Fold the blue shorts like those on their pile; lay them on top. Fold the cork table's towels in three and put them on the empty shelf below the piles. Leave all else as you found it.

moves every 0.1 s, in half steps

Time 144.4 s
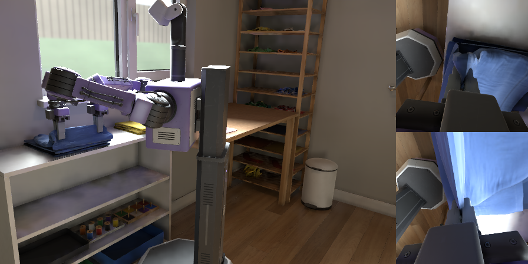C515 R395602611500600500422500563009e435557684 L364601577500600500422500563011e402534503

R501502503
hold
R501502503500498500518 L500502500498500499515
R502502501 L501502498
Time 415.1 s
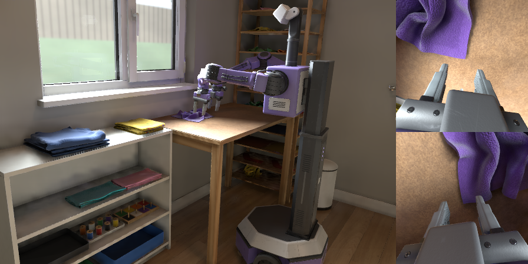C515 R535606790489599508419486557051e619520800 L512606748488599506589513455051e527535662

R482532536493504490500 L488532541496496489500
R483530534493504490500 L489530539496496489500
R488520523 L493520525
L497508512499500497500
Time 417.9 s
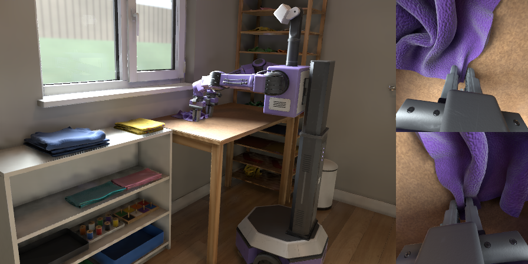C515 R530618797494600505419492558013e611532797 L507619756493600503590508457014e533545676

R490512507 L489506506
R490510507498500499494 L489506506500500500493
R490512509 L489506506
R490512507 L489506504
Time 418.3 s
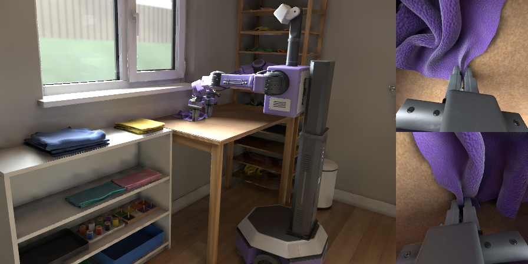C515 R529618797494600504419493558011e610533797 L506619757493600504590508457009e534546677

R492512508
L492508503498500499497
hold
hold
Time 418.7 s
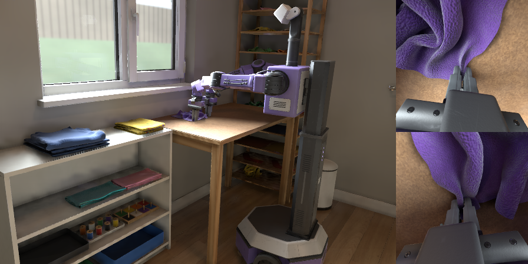C515 R528618798494600504419493558011e610534796 L506619757494600503590507456008e534546678

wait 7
R497494503502498501500 L495490502501502503500e494498489
R497478503504494502500 L495472502503504503500
R497462503505492504500 L495458502502504505500
R500452500504492506500e517478512 L498452499502504505500
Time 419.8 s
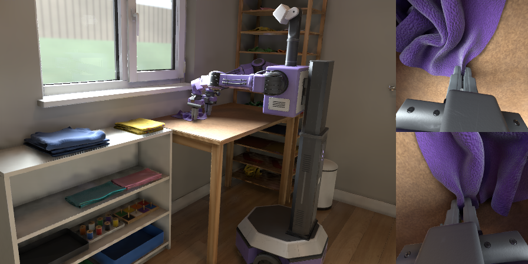C515 R528615798492600505417491555011e611531797 L504615757492600504589509455006e533544676

R501448498504492506500 L501450498504504506500
R501450498504492506500 L501450498504506506500
R498452499504492506500 L498454499504506506500
R498452499504494506500 L496452498502506505500
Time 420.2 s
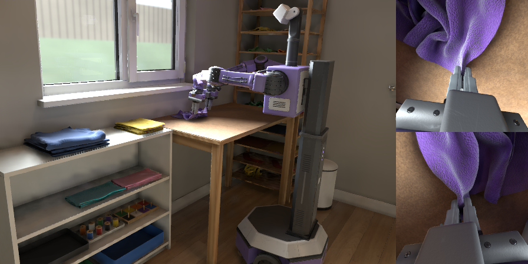C515 R528605798488599507415486551011e614526799 L505606757488599507587514452006e532539673

R495444498504496506500 L495442498504504506500e494474484
R493432497504498506500 L491432496505502509500e493472482
R491426496503500508500 L488426492505500509500
R489422495505500509500 L486424492505500509500
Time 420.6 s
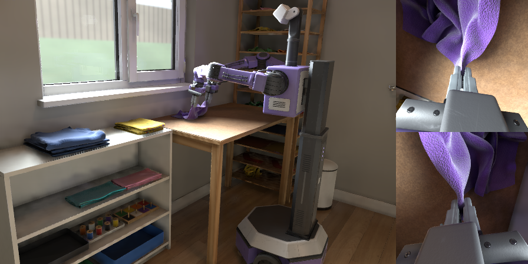C515 R526594797483598509415481549011e617520799 L503594756483598510585519451006e530533669

R489424495505502509500e513470495 L485424494505502509500
R489424495505502509500e511472494 L487424494505502509500
R491426496506502507500e510474493 L487424494505502509500
R490424498505500509500 L487424494505500509500
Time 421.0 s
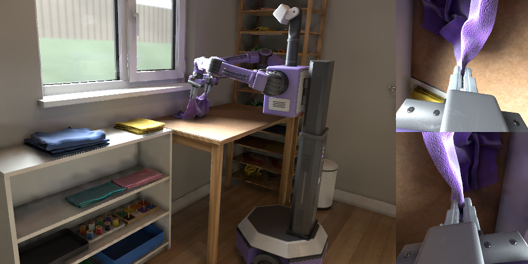C515 R525580797478597513417475549011e619514798 L501580755478597513584525451006e530526666

R491424496505500509500 L485424494505500509500
R491424496505500509500 L487424494505500509500e504472486
R489424495506502507500 L487424494505502509500
R489426495505502509500 L487426494505502509500
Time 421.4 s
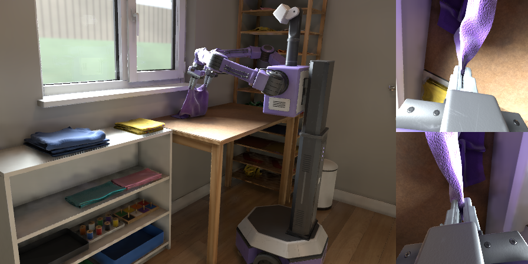C515 R523565796473595516418469548011e621509796 L498565754473595516582531452006e531520664

R487428494505502509500 L484426491505500509500
R486428492505500509500 L484428491505500509500
R484428491505500509500e497482483 L484428491505500509500e507478490
R484430491505500509500e497484483 L484430491505500509500e508480492
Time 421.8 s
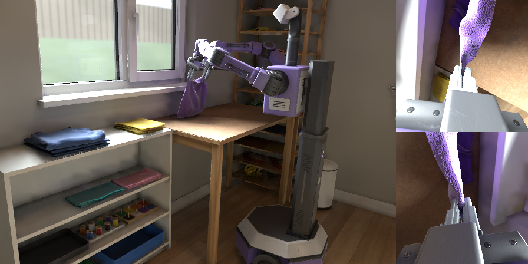C515 R520552794468593519420463547011e621504792 L495552752468593519580537452006e533515662

R486430492505500509500e497484483 L484430491505500509500e507480494
R486428492506500507500e495482478 L485430494505500509500
R486428492506500507500 L485430494505500509500
R486428492505502509500 L486428492505500509500
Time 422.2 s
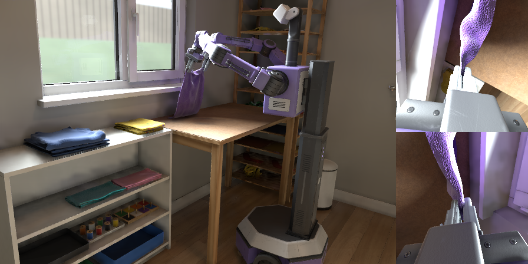C515 R517538793464591522422458546011e620501788 L492539751463591522578542454006e535511661

R484430491505500509500 L484428491505500509500
R484430491505500509500 L484428491507500510500
R484428491505500509500 L484430491505502509500
R484430491505500509500 L484430491505502509500e511482505
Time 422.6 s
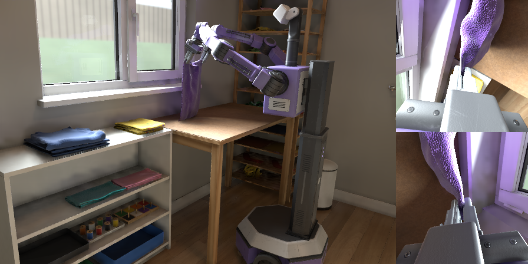C515 R515525791459588524425452545011e618497783 L489525749459588525575548455006e537506661

R486430492507500510500 L486430492505500509500e513484510
R486434492505502509500 L485434494505500509500
R492454494 L491454496504500506500
R495478496501500503500 L496478498
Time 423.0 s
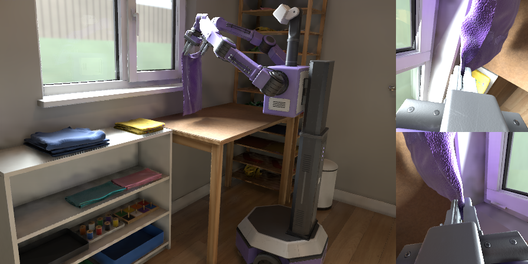C515 R512513790455585527428447544011e616495778 L487514748455585527573552456006e540503663

hold
hold
hold
hold
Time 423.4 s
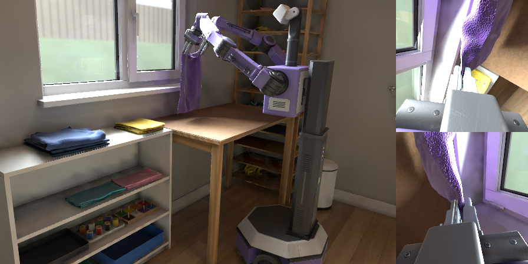C515 R512513790454585527427447544011e616495777 L487513748455585527573553456006e540503663

hold
hold
hold
hold
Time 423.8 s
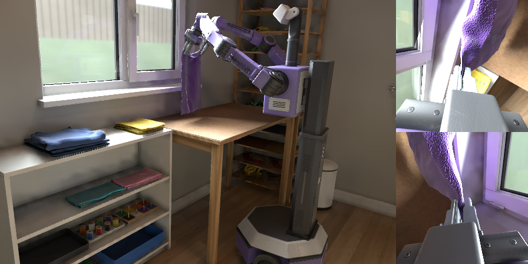C515 R512513790454585527427447544011e616495777 L487513748455585527573553456006e540503663

hold
hold
hold
hold
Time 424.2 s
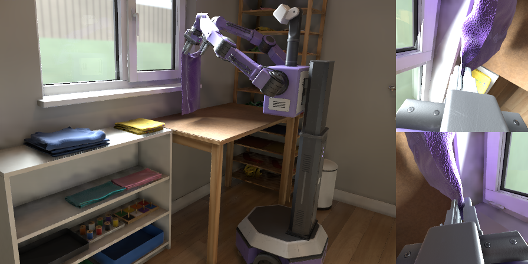C515 R512513790454585527427447544011e616495777 L487513748455585527573553456006e540503663

hold
hold
hold
hold
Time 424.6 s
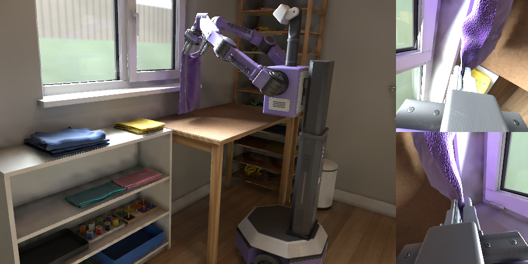C515 R512513790454585527427447544011e616495777 L487513748455585527573553456006e540503663

hold
hold
hold
hold
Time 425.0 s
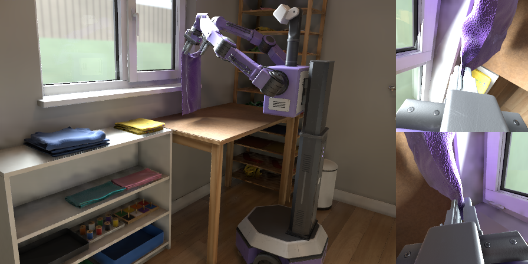C515 R512513790454585527427447544011e616495777 L487513748455585527573553456006e540503663

hold
hold
hold
hold
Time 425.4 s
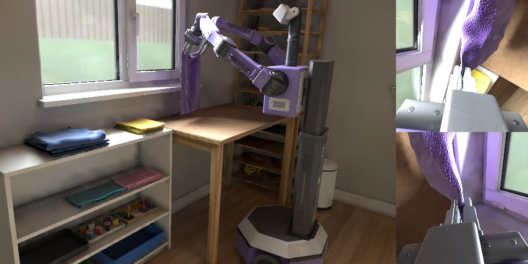C515 R512513790454585527427447544011e616495777 L487513748455585527573553456006e540503663

hold
hold
hold
hold
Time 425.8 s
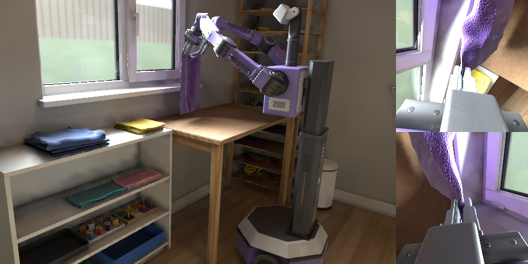C515 R512513790454585527427447544011e616495777 L487513748455585527573553456006e540503663

hold
hold
hold
hold
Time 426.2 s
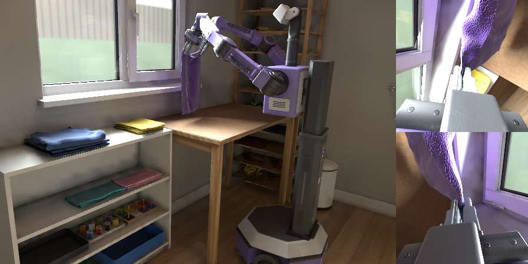C515 R512513790454585527427447544011e616495777 L487513748455585527573553456006e540503663

hold
hold
hold
hold
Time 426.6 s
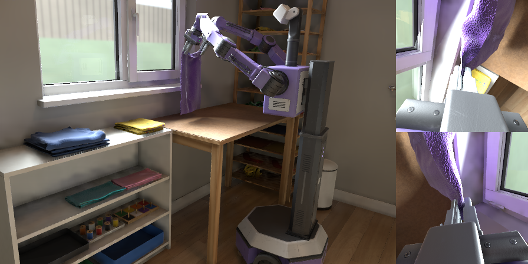C515 R512513790454585527427447544011e616495777 L487513748455585527573553456006e540503663

hold
hold
hold
B496500498
B486500494
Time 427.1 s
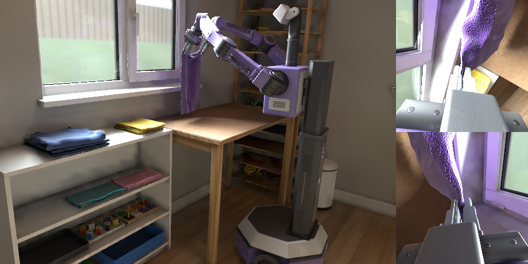C515 R512513790455585527427447544011e616495777 L487513748455585527573553456006e540503663

B471500488
B457501482
L514490493 B446501477
R515490496 L513490495 B441501475
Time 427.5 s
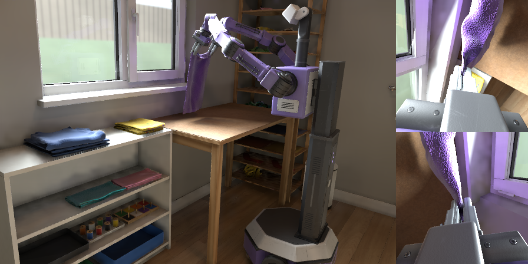C515 R531513788456585529430447548011e635495770 L504514747456585530570553452006e553503659

B440501476
R497502501 B445501477
B454501481
R493504501 B468501486
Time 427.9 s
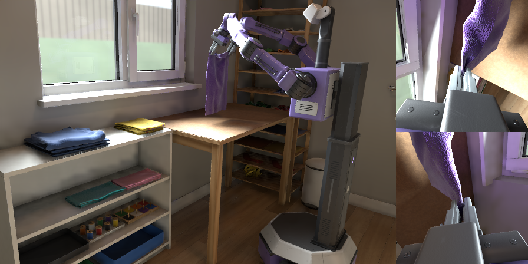C515 R559513781458585532433447552011e660495757 L529513743458585533567553448006e571503652

L495504502 B483500493
hold
hold
hold
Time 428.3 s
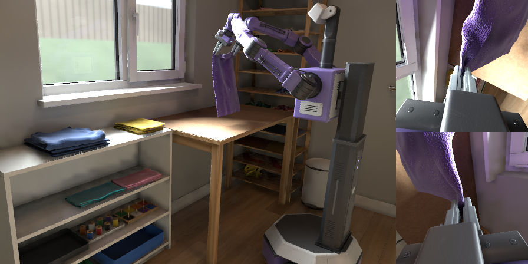C515 R563513780458585533434447553011e665495755 L533513742459585533566553447006e575503651

R503498499
hold
hold
hold
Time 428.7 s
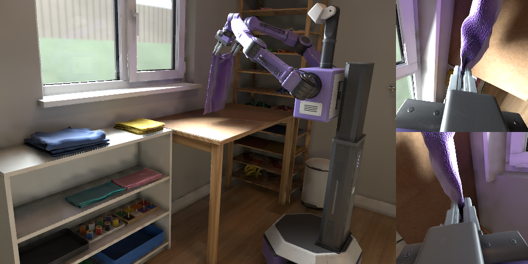C515 R564513780458585533434447553011e665495755 L533513742458585533566553447006e575503651

hold
hold
hold
hold
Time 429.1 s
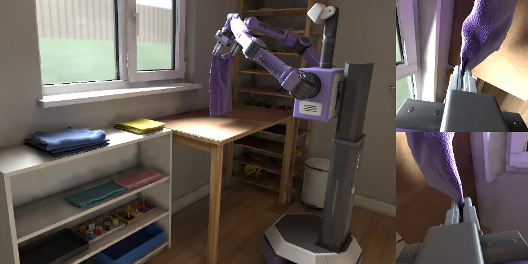C515 R563513781458585533434447553011e665495755 L533513742459585533566553447006e575503651

hold
hold
hold
hold
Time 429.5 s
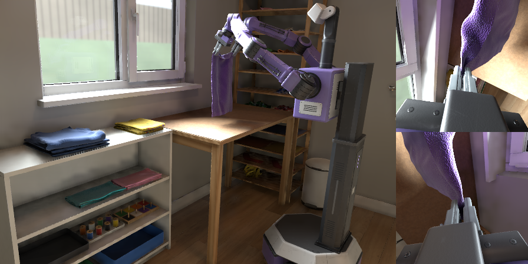C515 R563513781458585533434447553011e665495755 L533513742459585533566553447006e575503651

hold
hold
hold
hold
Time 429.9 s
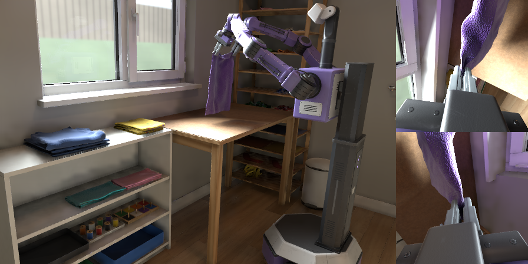C515 R563513780458585533434447553011e665495755 L533513742459585533566553447006e575503651

hold
hold
hold
hold
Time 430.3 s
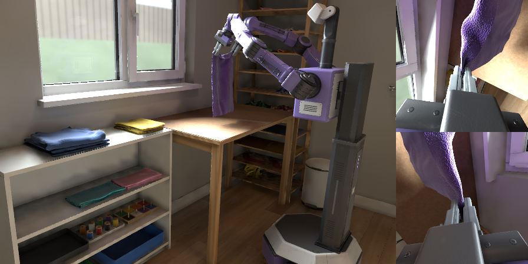C515 R563513780458585533434447553011e665495755 L533513742459585533566553447006e575503651

hold
hold
hold
hold
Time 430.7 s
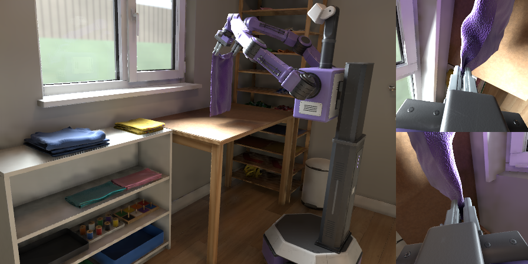C515 R563513780458585533434447553011e665495755 L533513742459585533566553447006e575503651

hold
hold
hold
hold
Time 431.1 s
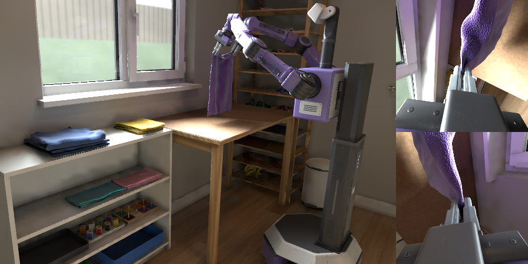C515 R563513780458585533434447553011e665495755 L533513742459585533566553447006e575503651

hold
hold
hold
hold
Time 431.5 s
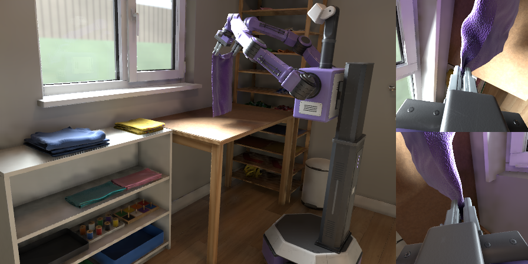C515 R563513780458585533434447553011e665495755 L533513742459585533566553447006e575503651

hold
hold
hold
hold
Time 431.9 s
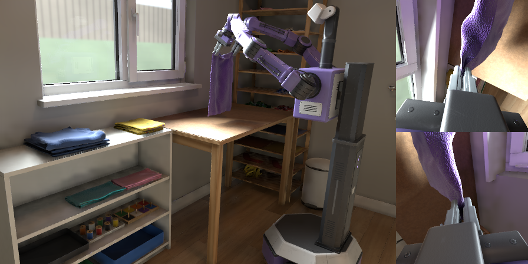C515 R563513780458585533434447553011e665495755 L533513742459585533566553447006e575503651

hold
hold
hold
hold
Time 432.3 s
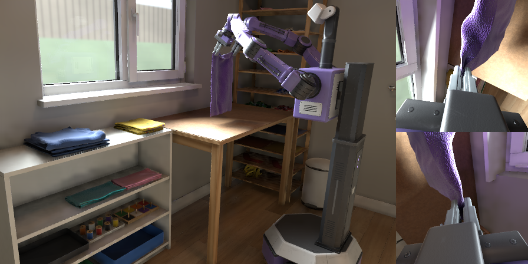C515 R563513780458585533434447553011e665495755 L533513742459585533566553447006e575503651

hold
hold
hold
hold
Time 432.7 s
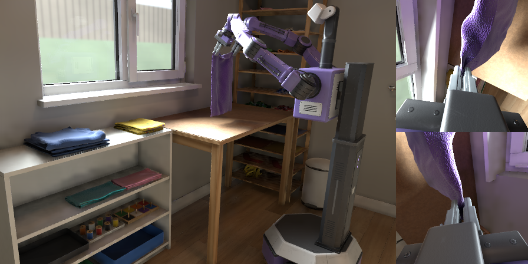C515 R563513780458585533434447553011e665495755 L533513742459585533566553447006e575503651

hold
hold
hold
hold
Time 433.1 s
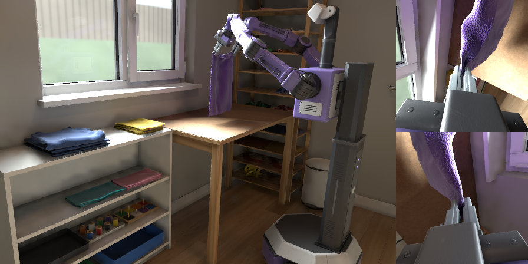C515 R563513780458585533434447553011e665495755 L533513742459585533566553447006e575503651

hold
hold
R500510500 L500510500
R500520500 L500520500
